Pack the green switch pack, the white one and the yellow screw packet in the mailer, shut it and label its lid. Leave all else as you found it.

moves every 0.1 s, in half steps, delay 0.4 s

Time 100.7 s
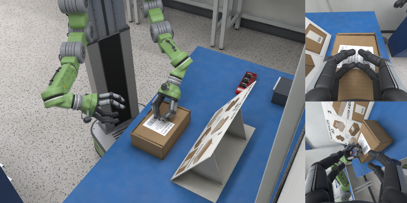C545 R455741486590542510458591496059t518462647i518538647m482538647r482462647e403721556 L496765495461564434416504554011t519514647i518487646m482492644r482509644e499735611

L495486496m500491503r500511504
L487482483m500497501r500508502
L479486470m500503499r500498499
L469494456m500505498r500494498
L469504456r500493498
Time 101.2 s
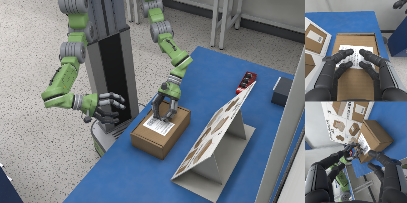C545 R455742485590542510458591496059t518462647i518538647m482538647r482462647e403721556 L495764495461564434416504554012t519514647i518486647m482481648r482519649e499734610

L479512470
L490520486r500498499
L497518497m500501500
L501518504t500503500i500497500m500498500r500503500
L501518504
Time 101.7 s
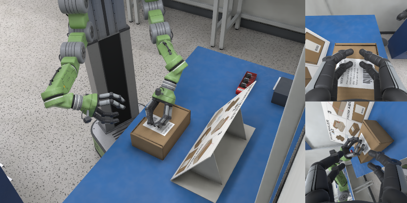C545 R455742485590542510458591496059t518462647i518538647m482538647r482462647e403721556 L488764485461564434416504554012t519514647i518486647m482485647r482515647e498730602

Lm500497500r500504500
Lr500505501
Lt500503500i500497500m500494501r500508501
Li500497500m500493501r500509502
Lm500492502r500510502
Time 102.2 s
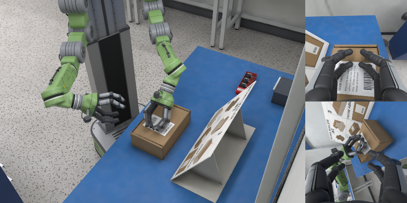C545 R455741486590542510458591496059t518462647i518538647m482538647r482462647e403721556 L488765484461563433416504554018t519517647i518483647m482484646r482515645e497731601

Lm500491502r500510503
Lt500503500i500497500m500488502r500514503
Li500497500m500487502r500515503
Lm500488502r500515503
Lm500490502r500514503
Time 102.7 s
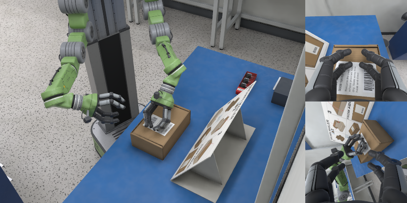C545 R455741486590542510458591496059t518462647i518538647m482538647r482462647e403721556 L488765483461563433416504554023t519520647i518480647m482483645r482516645e497731601

Lt500503500i500496500m500490502r500516503
Li500497500m500490502r500517503
Lr500517503
Lr500516503
Lt500503500i500497500m500492501r500517502
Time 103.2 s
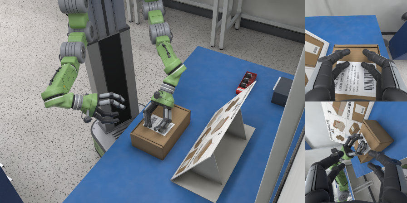C545 R455741486590542510458591496059t518462647i518538647m482538647r482462647e403721556 L488765483461563433416505554030t519523647i518477647m482475646r482522645e498731601

Lr500517502
Lm500494500
Lm500496500
Lt500503500i500497500m500495500r500516502
Li500497500
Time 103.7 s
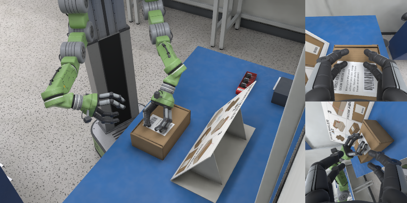C545 R455741486590542510458591496059t518462647i518538647m482538647r482462647e403721556 L488764483461563433416504554038t519528647i518473647m482468647r482529646e498730601

Lm500497500
Lm500499500
Lt500503500i500496500m500498500r500518501
Lr500519501
Li500497500m500499500
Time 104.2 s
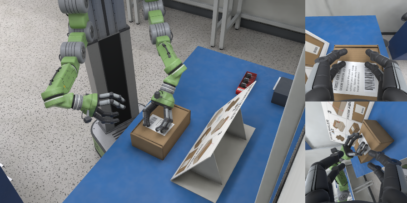C545 R455741486590542510458591496059t518462647i518538647m482538647r482462647e403721556 L488764483461563433416504554045t519531647i518470647m482464647r482532646e498730601

hold
Lt500503500i500497500m500498499r500517500
hold
hold
Lm500501500
Lt500503500i500496500m500499501r500515501
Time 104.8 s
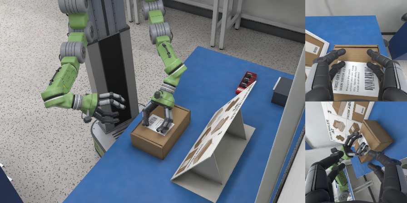C545 R455741486590542510458591496059t518462647i518538647m482538647r482462647e403721556 L488764483460563433416504554052t519534647i518466647m482463647r482538646e498730601

hold
Li500497500
Lm500498500r500512500
Lt500503500i500497500m500495500r500514500
hold
Lm500495500
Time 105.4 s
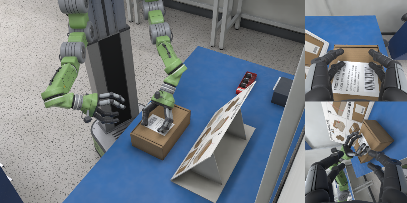C545 R455741486590542510458591496059t518462647i518538647m482538647r482462647e403721556 L488764483460563433416503554062t519539647i518461647m482461647r482543647e498730601

Lm500496500
Lt500504500i500497500m500494500r500515499
Li500497500
Li500497500m500495500
Lr500510499
Lt500503500i500496500m500493500r500511499
Li500497500r500510499
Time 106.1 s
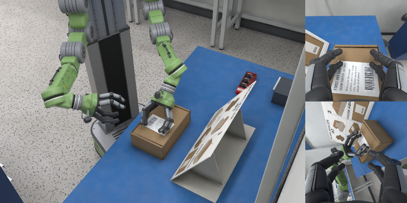C545 R455741486590542510458591496059t518462647i518538647m482538647r482462647e403721556 L488764483460563434416503554069t519543647i518457647m482456647r482547647e498730601

L500518506m500493500
Lr500506500
L500508506r500505500
L501490509m500496499r500503500
L507468517r500501500
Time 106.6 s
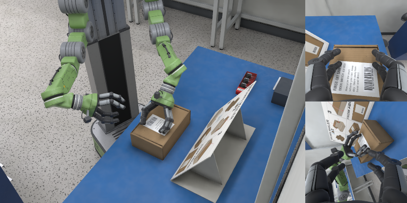C545 R455741486590542510458591496059t518462647i518538647m482538647r482462647e403721556 L488765483460563433416504554078t519547647i518453647m482452647r482553646e498730601

L519446532m500501500r500494501
L529438550m500504501r500492501
L536436563
L538434568
L538436568m500502500
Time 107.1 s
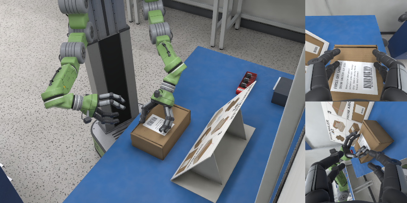C545 R455742485590542510458591496059t518462647i518538647m482538647r482462647e403721556 L489761485461564434416504554078t519547647i518453647m482448646r482556646e498730603

L532448555
L518472529
hold
hold
hold
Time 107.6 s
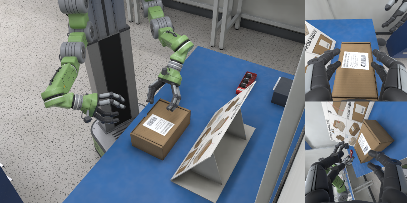C545 R455741486590542510458591496059t518462647i518538647m482538647r482462647e403721556 L498744501461564433416504553078t519548647i518453647m482452647r482548647e500728613

L501498504
hold
L502498505
L502500505
hold
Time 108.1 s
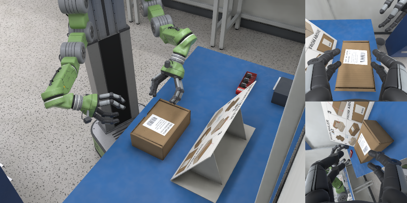C545 R455742485590542510458591496059t518462647i518538647m482538647r482462647e403721556 L499742503461564434416504554078t519548647i518453647m482452647r482548647e501728614

hold
hold
hold
hold
hold
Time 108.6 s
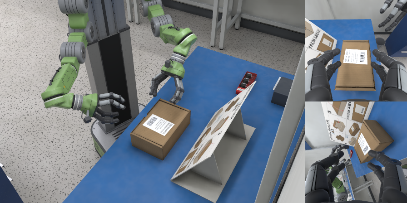C545 R455742485590542510458591496059t518462647i518538647m482538647r482462647e403721556 L500742503461564434416504554078t519548647i518453647m482452647r482548647e501728614

hold
hold
hold
hold
hold
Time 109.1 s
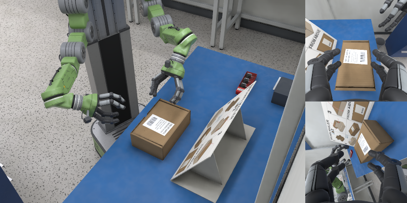C545 R455742486590542510458591496059t518462647i518538647m482538647r482462647e403721556 L500742503461564434416504554078t519548647i518453647m482452647r482548647e501728614

hold
hold
hold
hold
hold
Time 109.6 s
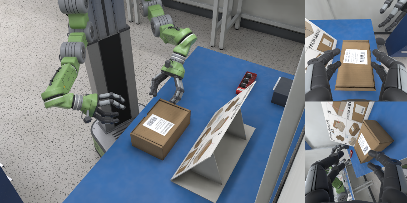C545 R455742486590542510458591496059t518462647i518538647m482538647r482462647e403721556 L500742503461564434416504554078t519548647i518453647m482452647r482548647e501728614

done
